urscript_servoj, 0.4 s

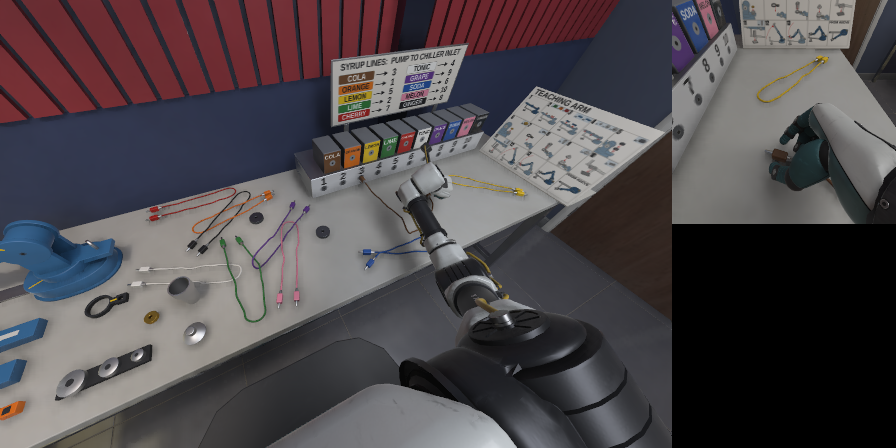R joints 24 36 69 -11 -70 114, 516 -638 45, 55 -18 -82, -31 -95 0, 16, tips 15 25 124, 16 69 125, 7 43 74, -10 40 66, -21 39 60. Torso joints 353. Base. Head -25 48. Camera 78 -39 600, 58 -28 -76, -42 -91 1
servoj([0.4201, 0.6230, 1.2100, -0.1848, -1.2298, 1.9927])
rq_move(212)
set_thumb([0.015, 0.025, 0.124])
set_index([0.016, 0.069, 0.125])
set_middle([0.007, 0.043, 0.074])
set_ring([-0.010, 0.040, 0.066])
set_little([-0.021, 0.039, 0.060])
set_torso([0.353])
set_base([0.000, 0.000, 0.0000])
set_head([-0.4364, 0.8380])

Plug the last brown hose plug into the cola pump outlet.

servoj([0.4222, 0.6065, 1.1202, -0.2197, -1.1522, 2.0223])
set_thumb([0.015, 0.024, 0.124])
set_index([0.015, 0.069, 0.125])
set_middle([0.006, 0.043, 0.074])
set_base([0.000, 0.000, 0.0004])
